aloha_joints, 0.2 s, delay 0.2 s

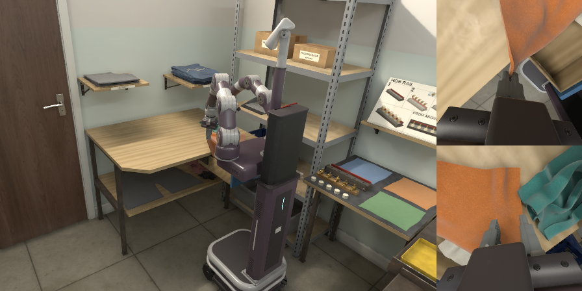R joints 6 46 11 73 1 41 -67, 595 -238 906, 17 0 -99, 85 -50 15, 34. L joints -25 26 22 95 -2 35 -28, 439 17 910, 5 0 -100, -82 -57 -4, 3. Torso joints 679. Base. Camera -1019 1169 1744, 69 -58 -43, -62 -78 6
[-0.437, 0.447, 0.381, 1.653, -0.036, 0.608, -0.496, 0.03, 0.098, 0.798, 0.186, 1.270, 0.026, 0.714, -1.161, 0.37, 0.679, 0.000, 0.000, 0.000]

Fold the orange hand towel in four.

[-0.439, 0.438, 0.385, 1.666, -0.036, 0.601, -0.496, 0.00, 0.098, 0.801, 0.184, 1.266, 0.025, 0.717, -1.160, 0.37, 0.679, 0.002, 0.000, 0.000]
